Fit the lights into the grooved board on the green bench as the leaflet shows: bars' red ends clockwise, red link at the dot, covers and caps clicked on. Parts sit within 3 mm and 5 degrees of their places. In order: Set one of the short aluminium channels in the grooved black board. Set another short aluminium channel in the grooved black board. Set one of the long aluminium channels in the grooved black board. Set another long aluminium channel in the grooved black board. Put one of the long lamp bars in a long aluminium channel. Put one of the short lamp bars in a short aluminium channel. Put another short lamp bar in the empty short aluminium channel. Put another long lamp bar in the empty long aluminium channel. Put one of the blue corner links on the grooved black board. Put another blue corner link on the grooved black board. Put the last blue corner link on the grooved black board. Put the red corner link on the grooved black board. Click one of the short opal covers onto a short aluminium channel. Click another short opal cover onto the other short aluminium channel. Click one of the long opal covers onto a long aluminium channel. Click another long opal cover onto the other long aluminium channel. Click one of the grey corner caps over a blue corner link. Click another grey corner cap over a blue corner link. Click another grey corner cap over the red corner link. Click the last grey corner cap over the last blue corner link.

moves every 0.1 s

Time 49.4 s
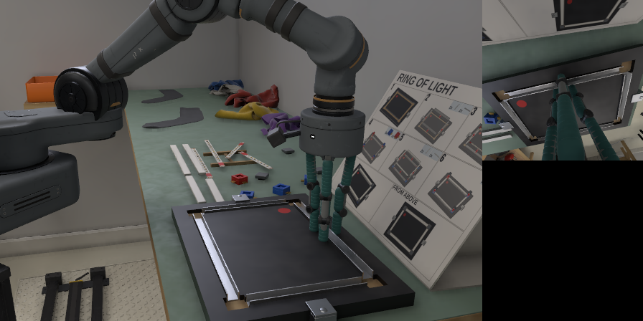C517 R536588428499600501573501432026e484493446

hold
hold
hold
R500501500500500500510
R500500500500500500508
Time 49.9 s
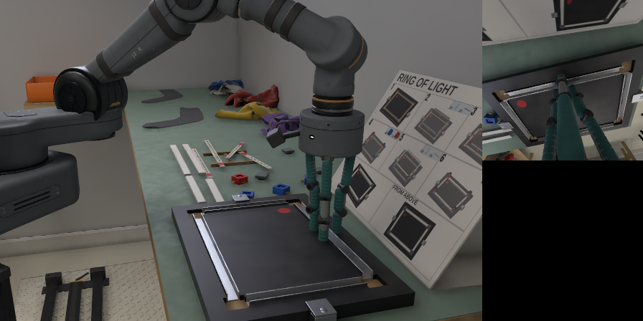C517 R536588428500600501573501432026e484493446

hold
R500500500
hold
hold
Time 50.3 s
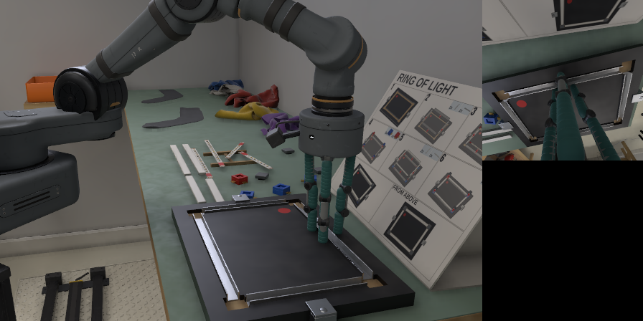C517 R536588428500600501573501432034e484493446

R500490500
R500479501500500500493
R497474508
R492477517
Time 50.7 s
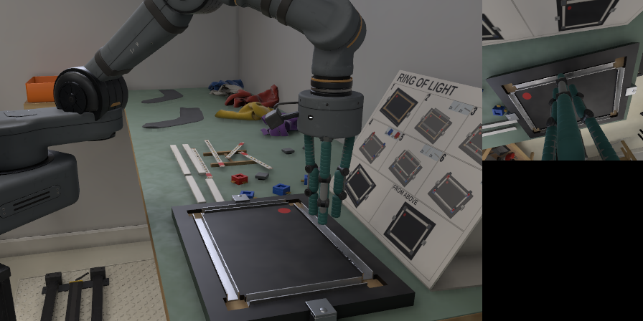C517 R535579430500600501573501432028e482490448

R486485533
R481493546
R478497555499501501500
R476499559
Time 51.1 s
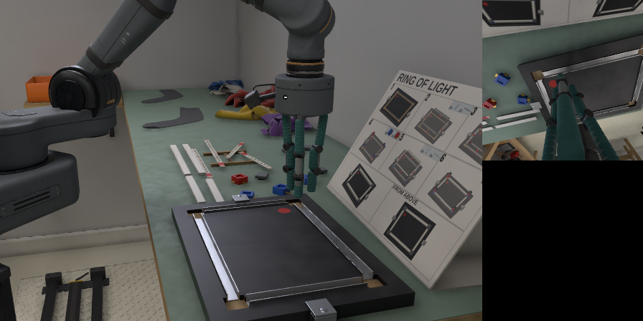C517 R526576451500600500572500431028e472483460

R475500559
R475500560
R475500560501501500500
R475500560
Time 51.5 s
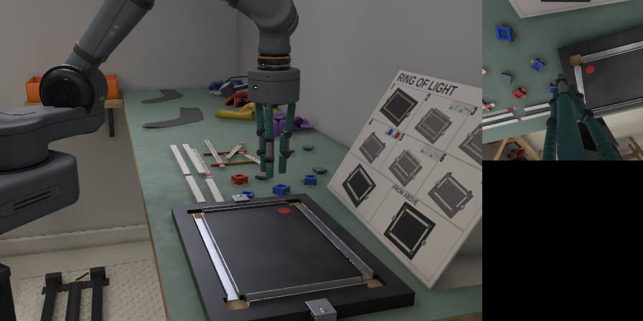C517 R514576477500600500572500430028e461479475

R475500560
R475500560500500501500
R475500559
R475500560500501501500
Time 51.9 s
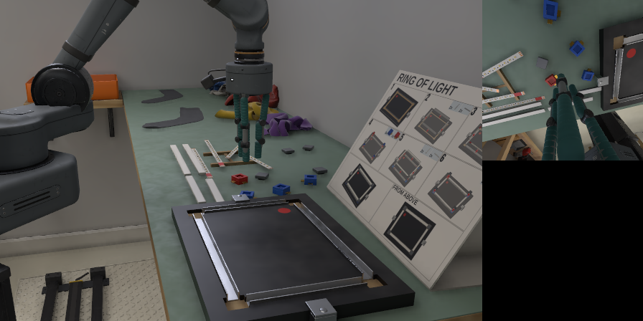C517 R502576503500600500571500430028e451478488

R475500560
R475500559
R475500559501500500500e482507529
R476501559
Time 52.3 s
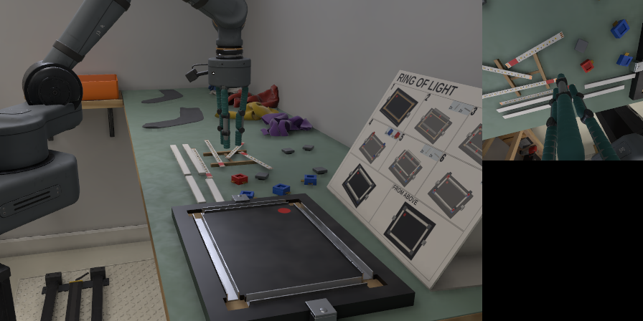C517 R492576525500600499571500429027e443480501

R476505557
R479511551501501500500
R485518537
R491522522
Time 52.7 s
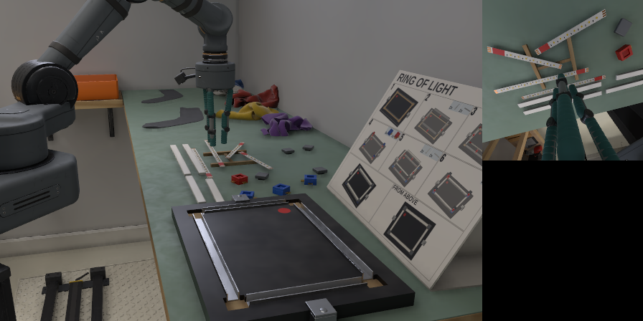C517 R481582548499600499570500428028e439485513

R497518510
R500511502
hold
hold
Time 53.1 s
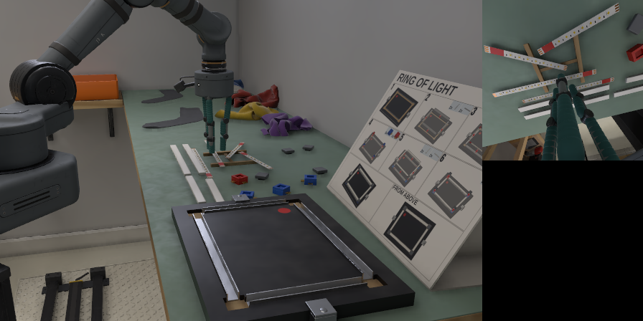C517 R481586549500600500570500428028e440487515

hold
hold
R500506500
R500512499499500499500
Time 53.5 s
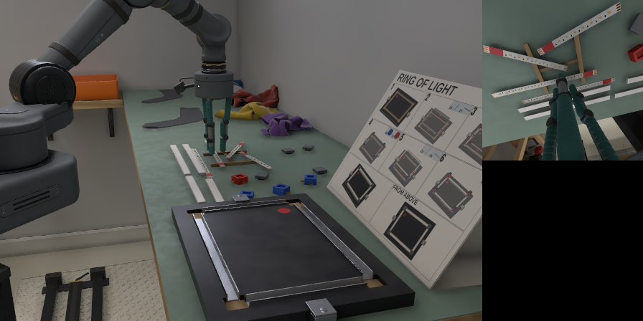C517 R481588549500600500570500428028e440487515

R500512499
R500509500
R501505500
R500503500
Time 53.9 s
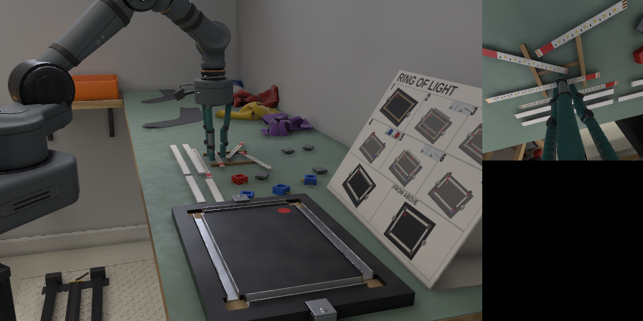C517 R481591549500600499570499428027e440489516

R500501500
hold
hold
R501500500500500500489
hold
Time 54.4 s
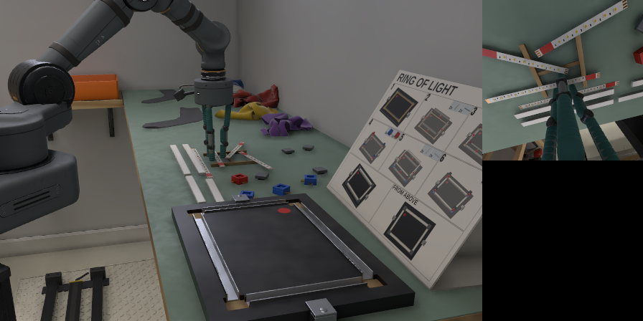C517 R481591549501600499570499428027e441489516

R500500500
hold
hold
R500500500500500500494
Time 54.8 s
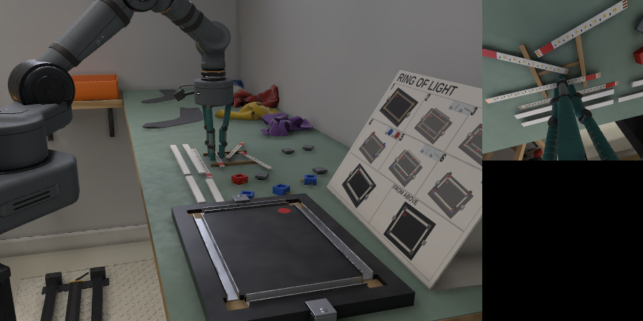C517 R481591549500600499570499428021e441489516

hold
hold
R500489500
R500477499
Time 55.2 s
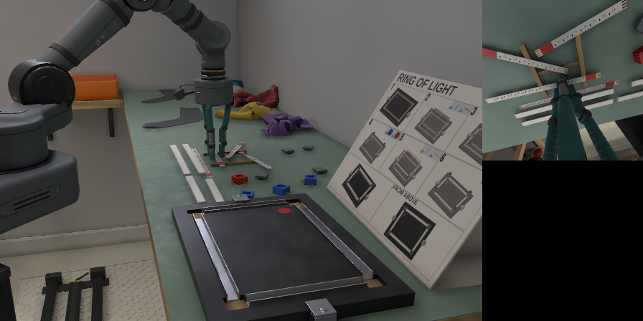C517 R481590549501600499570499428020e440488516

R500468494500504500500
R500467487500509501500
R500476476500517502500
R501489465500525503500
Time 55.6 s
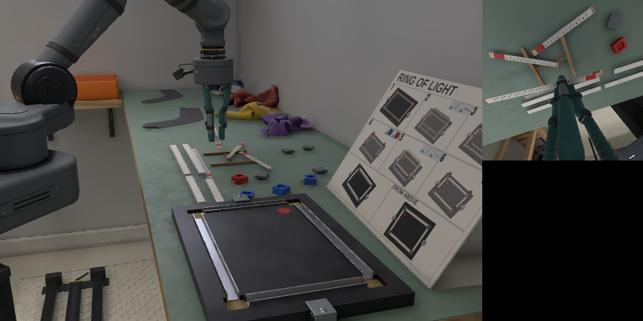C517 R481577543500600500559500419020e437482510

R501496458499530503500
R501499455499532503500
R501500454498533503500
R501501454498533504500
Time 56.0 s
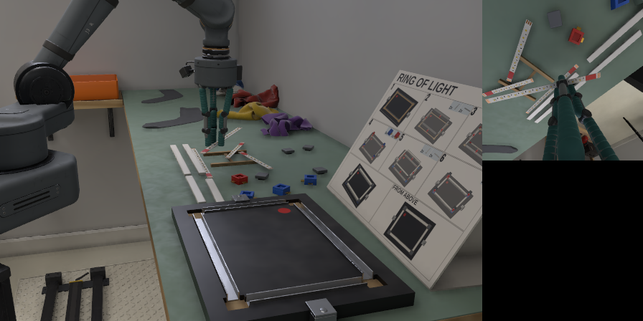C517 R482576524496600501515501401020e437478500

R501501455498533504500
R501500455497532503500
R501500454496532503500
R501500454496533503500
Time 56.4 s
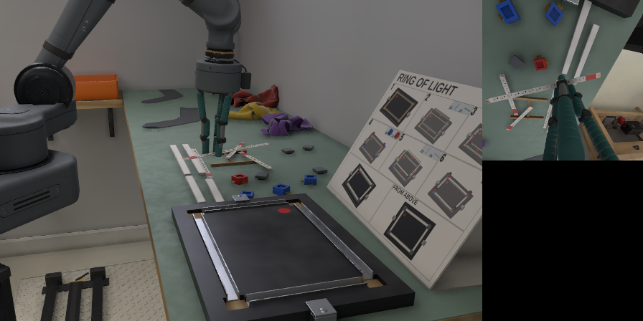C517 R483576504492600500466497406020e439476491

R502500454497533504500
R501500455496532504500
R501500455496532503500
R501500455495532503500
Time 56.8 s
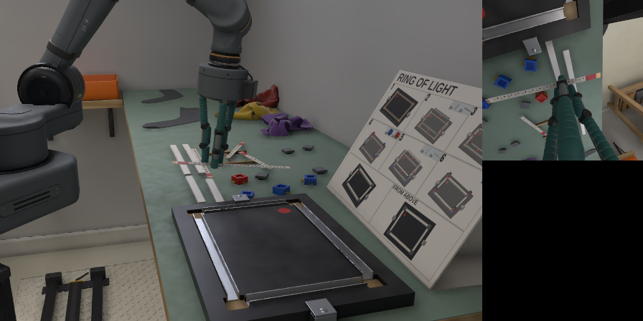C517 R485576484487599501425491434020e442475482

R501500454495532503500e509506481
R502500454494532503500e510506481
R501500455494531503500
R501500455494532503500
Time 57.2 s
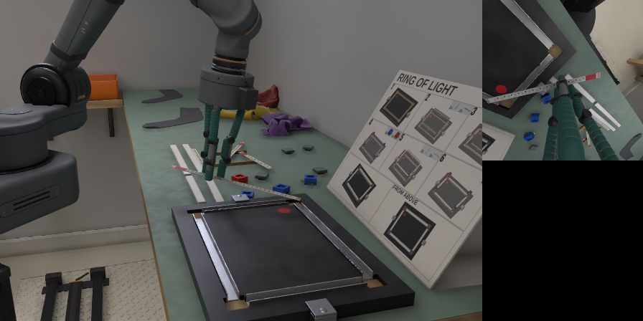C517 R486576464483599501404483478020e446477474

R501501454494532504500
R501501454493532504500
R502500454493532503500
R501500456493531503500
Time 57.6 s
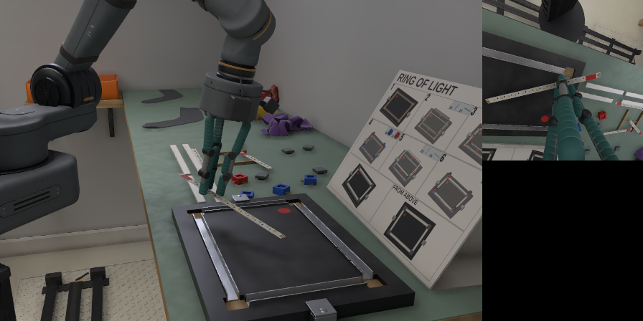C517 R487576444478598501407479529020e453479463

R501502458493529503500
R501506462493526503500
R501510472494519502500
R500513483496512501500
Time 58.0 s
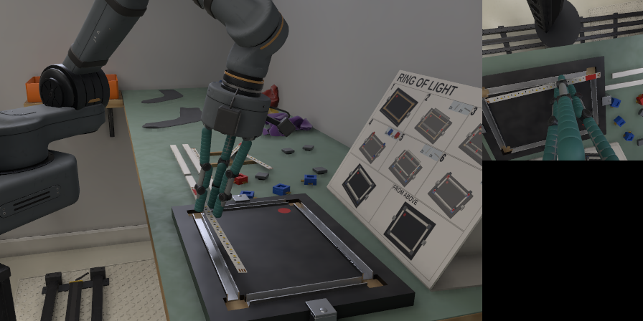C517 R488579428474597501426479564020e460483453

R500511492498505500500
R500507498
R500503501
R500501501
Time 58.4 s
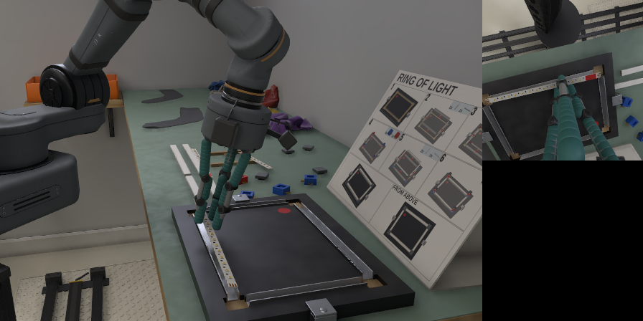C517 R488582426474597501429480568020e461484452

hold
hold
R500502500
R499503500
R499504500500501501500
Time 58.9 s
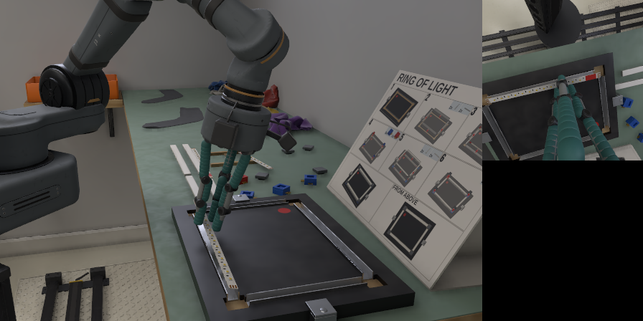C517 R488583426474597501429480567020e461485452

R500504500
R501503500500500500500
R501501501501500498500
R500502501502500493500
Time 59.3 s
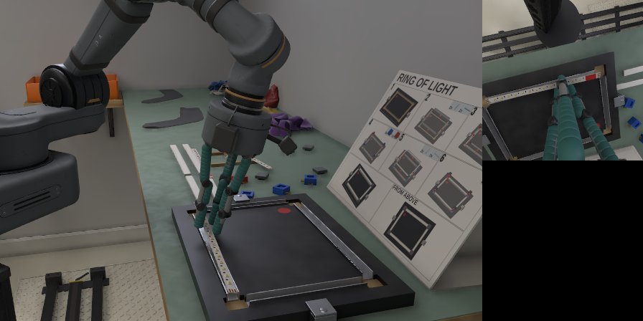C517 R488584426474597501429480568020e461485451

R499503499503501488500
R498503499504501485500
R498502499504501485500
R499502500502501491500
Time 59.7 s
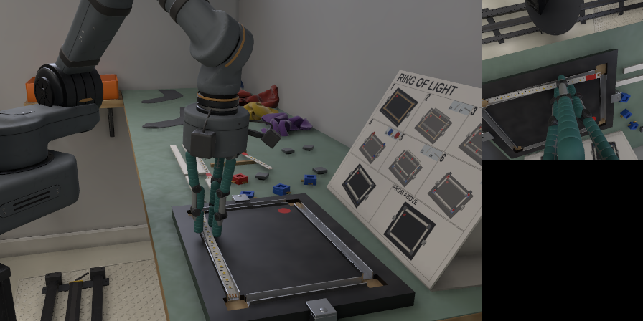C517 R487585426494600508427490568020e451482451

R500501500
hold
hold
R499499500500500500510
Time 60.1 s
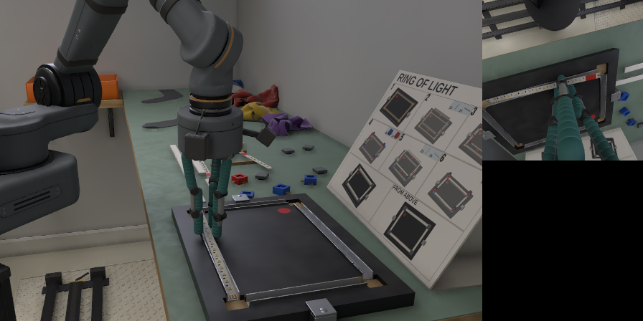C517 R487586426496600508427492568020e450481451

R499499500500500500508
R500500500
hold
hold
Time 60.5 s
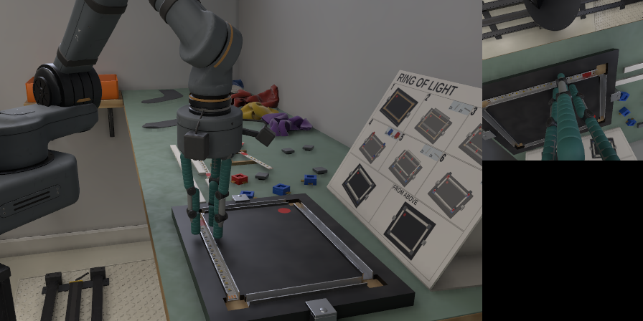C517 R487586426496600508427492568028e450481451

hold
R500489500
R500479501
R502479508
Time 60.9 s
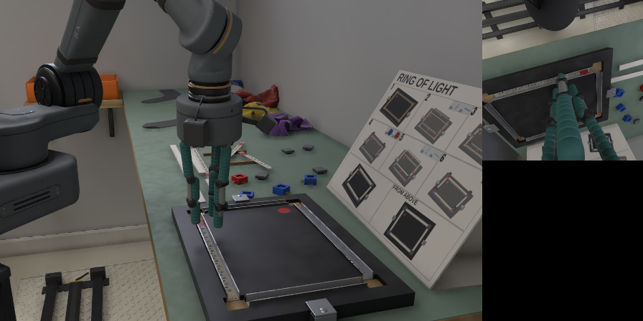C517 R487581426497600508427492568028e448479452

R505484517500499500500
R509490532499498499500
R512495546499497499500
R514498555499497500500
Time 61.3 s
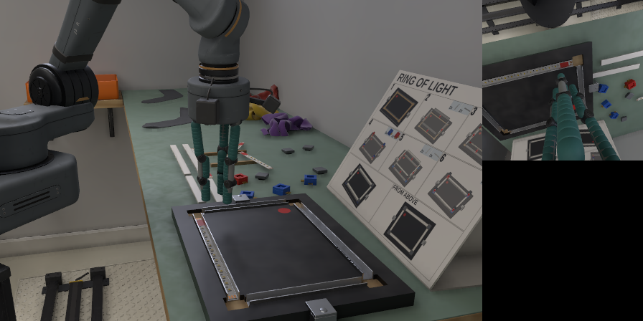C517 R491576442498600507425494566028e446477460

R517499559499497500500
R518500560499497499500
R517500560500496499500
R515500559500496499500
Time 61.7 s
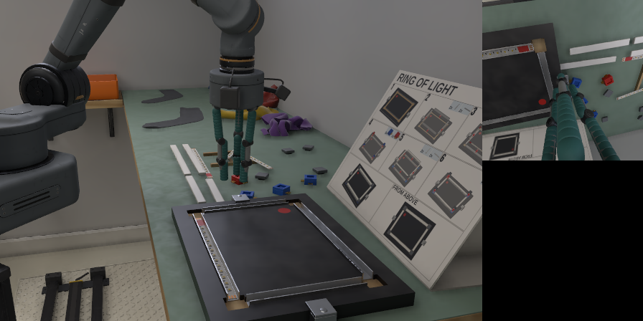C517 R497576465498600505422495563028e446477473

R516500559500497499500e503510527
R517500560500497499500e506510527
R516500560499497498500e509509528
R517501559499497498500e510512529
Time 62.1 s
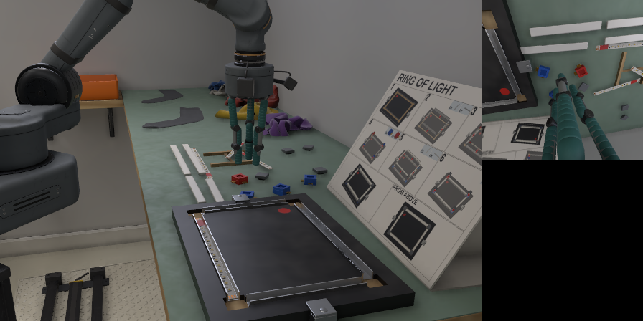C517 R504576495499600502419498559028e449481485

R517500560500496499500
R516500559500496499500
R517501558500497499500
R516505555500497499500
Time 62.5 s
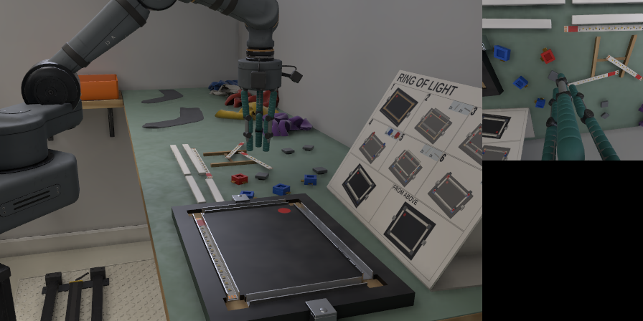C517 R510576521499600501416499554028e455489499

R515511550500497499500
R512519537500498499500
R508523522
R504518509501499499500
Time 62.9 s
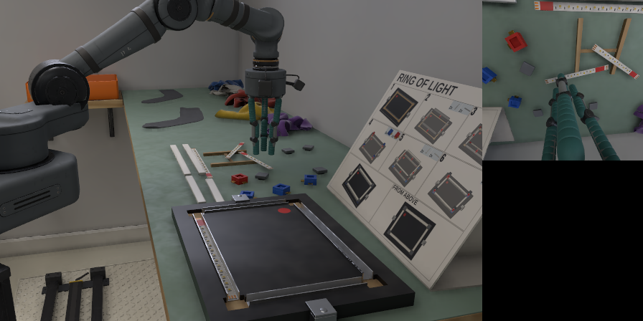C517 R513583535499600499415500552028e462498509

R502509501
R501504498501500499500
hold
hold
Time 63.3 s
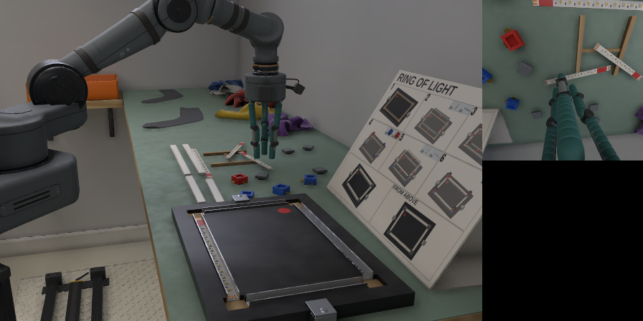C517 R514586535500600500414500552028e462500509

hold
R500505499
R500511499500500501500
R500512500
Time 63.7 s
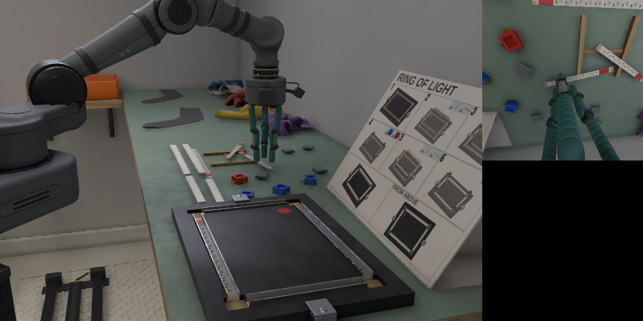C517 R514589535500600500414500552028e463501509

R500510500
R500506500
hold
hold
R500500500500500500488
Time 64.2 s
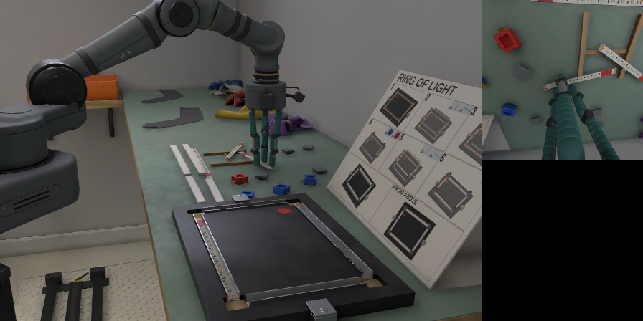C517 R514591535500600500414500552028e463502510

hold
hold
hold
hold
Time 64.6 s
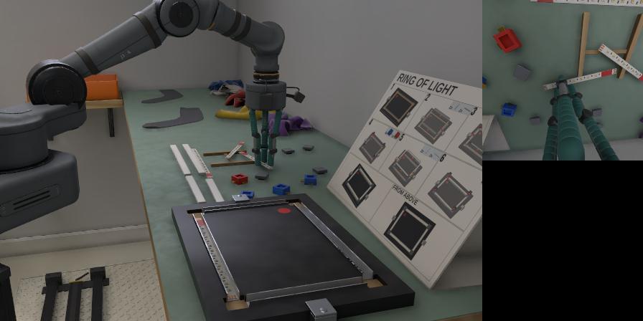C517 R514591535500600500414500552021e463502510

hold
R500500499500500500494
hold
R500500500
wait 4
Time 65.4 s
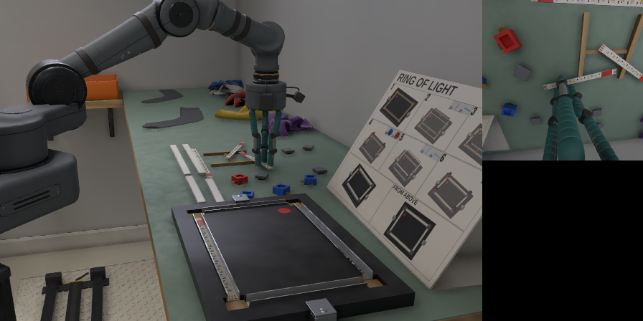C517 R514591535500600500414500552020e463502510

R500490500
R500478499
R501468492499498500500
R501466482499495500500
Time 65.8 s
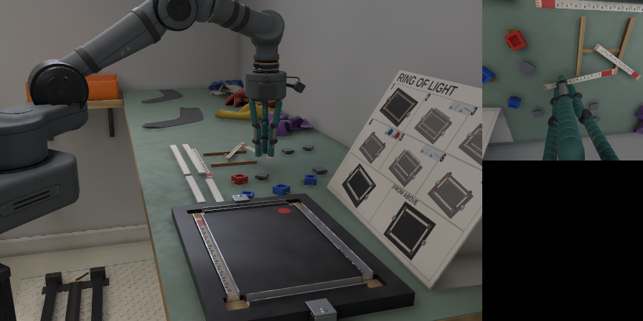C517 R514583534500600499414500551020e462498508

R503476465499491499500
R505489450498487499500
R506497441497485499500
R507499438496484498500
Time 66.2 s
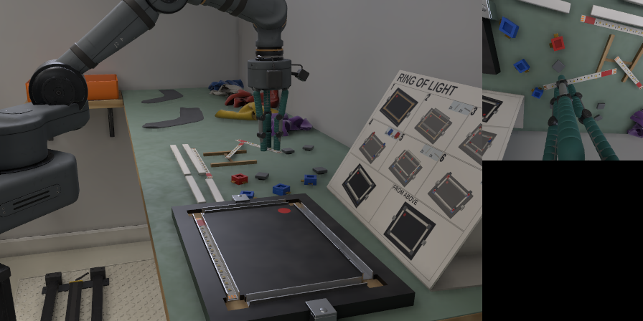C517 R517576514502600498406503534020e460489498

R506500436496483498500
R506500435496483499500
R506500434495483499500
R506500436495484499500
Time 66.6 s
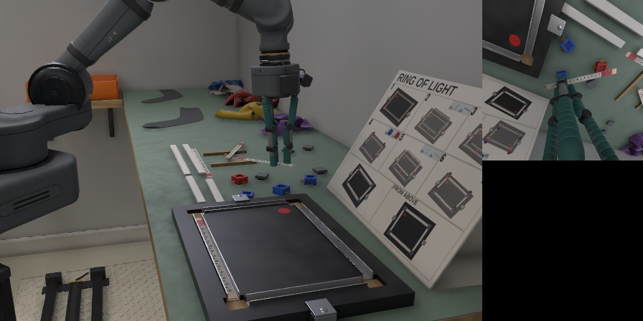C517 R520576486506600494401507508020e459484485

R506500436495483499500
R507500436496483499500
R507500435496484499500
R506500436495484499500
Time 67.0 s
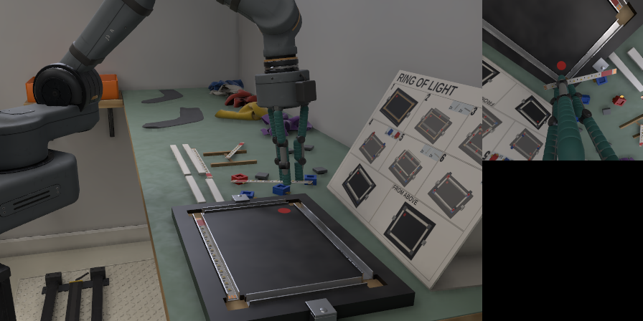C517 R524576458510599490402508483020e461482472

R506500436495483499500e506503471
R506500436495483500500
R506500435494483500500
R507499435494484500500
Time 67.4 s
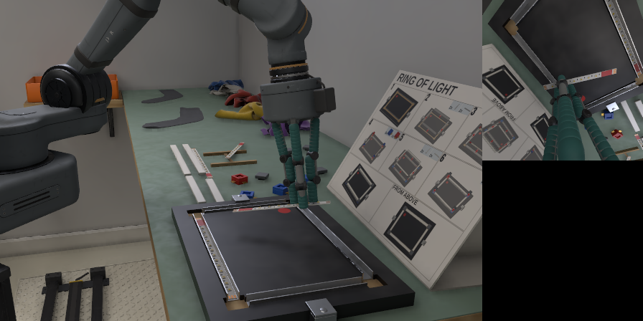C517 R527576430514598486410507457020e465483459

R507499435495484500500
R506500437495484500500
R506503441494484500500
R506505446494486500500
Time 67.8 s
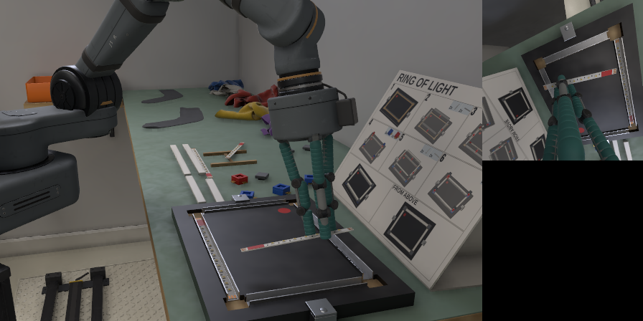C517 R531576402517597482423502436020e470486444

R504509460496490499500
R503511475498493499500
R501510489
R500507498
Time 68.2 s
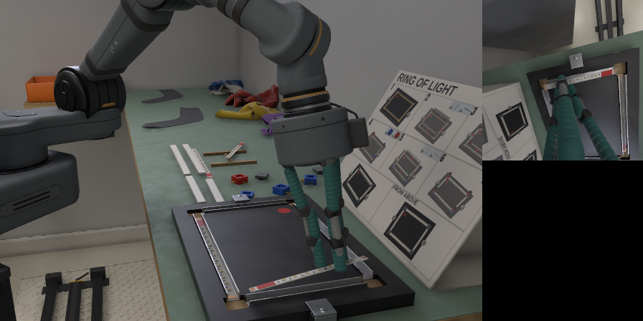C517 R533580390520596481430500428020e473489436

R500504501499500500500
hold
hold
hold
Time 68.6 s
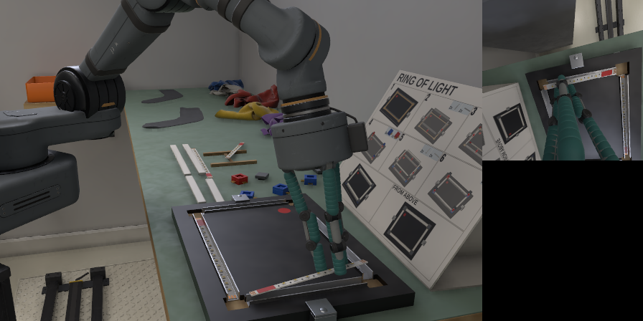C517 R533582390520596480430500428020e473489436

R499502500500500501500
R498504500
R499504500500500501500
R499504500
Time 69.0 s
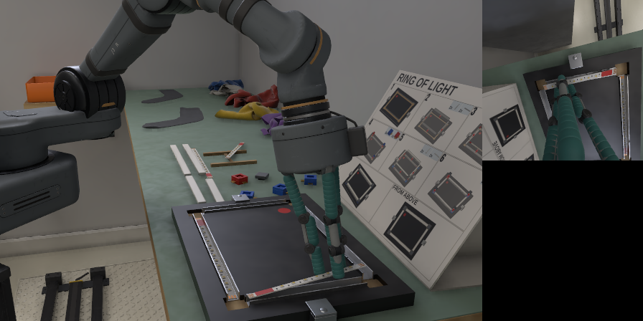C517 R532583390518596480431499428020e473490436

R500503501
R500502501501500500500
R500502500506500502500
R500503498512499504500
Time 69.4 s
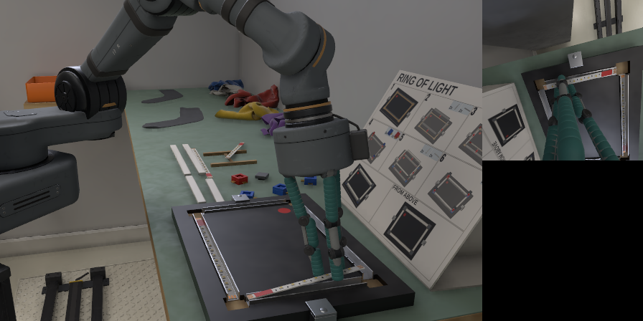C517 R532584390516598486431501428020e475491434

R501505497516498504500
R501504498515498503500
R500502499510498501500
hold
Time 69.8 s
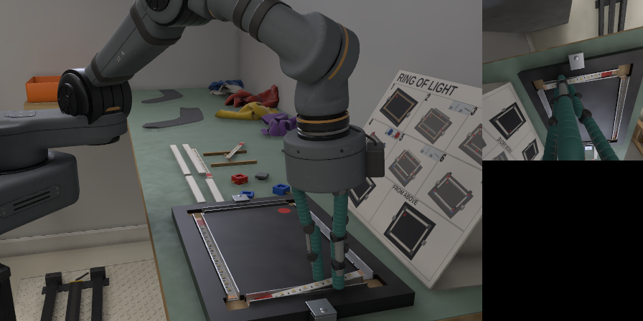C517 R532586389512599503432510427020e480494422

hold
hold
R500500500500500500510
R500500500500500500508
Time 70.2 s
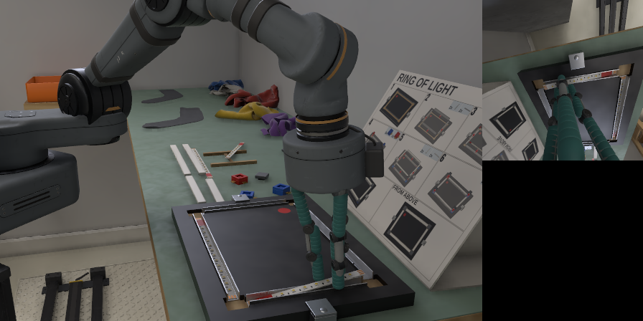C517 R532586389512599504432511427021e479494422

hold
hold
hold
hold
R500489500
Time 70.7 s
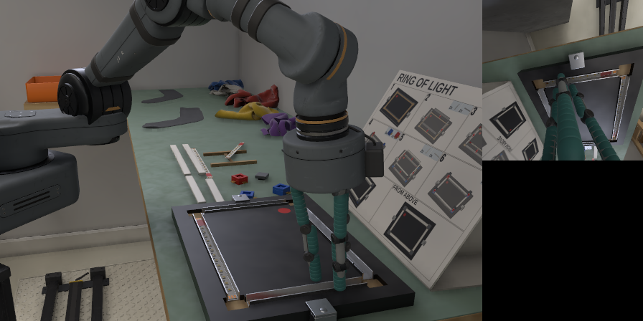C517 R532586389512599504432511427028e479494422

R499479501
R498478507499499501500
R496483517499497501500
R494491534499494501500
